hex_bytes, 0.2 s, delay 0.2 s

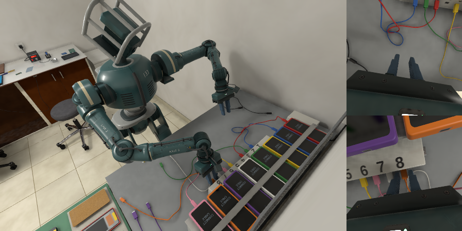R 98 726 375, 21 94 -26, -79 0 -61, 24. L 222 646 721, 18 94 -30, -86 0 -51, 27. Base. Camera 766, -7 66 74, 99 10 0

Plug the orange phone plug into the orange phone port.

83D86560589E80164BC8A800800800800800800C1B800800800
